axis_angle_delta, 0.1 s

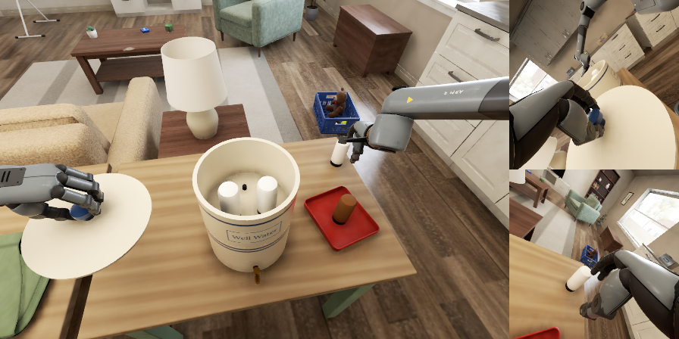R 682 -258 158, 16 -2 -99, 98 -13 17, 60, tips 16 8 124, 27 85 124, 6 84 124, -13 40 66. L 344 335 291, 19 -25 -95, -34 89 -30, 25, tips 17 -26 123, 25 -67 125, 6 -67 124, -14 -62 121. Camera 128 6 678, 65 4 -76, 7 -100 0

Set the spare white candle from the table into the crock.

right position: 4.3 -0.8 -0.6; rotation: 0.06 0.97 0.25 4.0; gripper: 6.0; thumb: 0.0 0.0 0.0; index: 0.0 0.0 0.0; middle: 0.0 0.1 0.0; ring: 0.0 0.0 0.0
left position: 0.0 0.0 0.2; gripper: 1.0; thumb: 0.3 -2.5 -0.8; index: -0.2 2.1 -0.8; middle: 0.0 1.2 -0.5; ring: 0.0 0.0 0.0
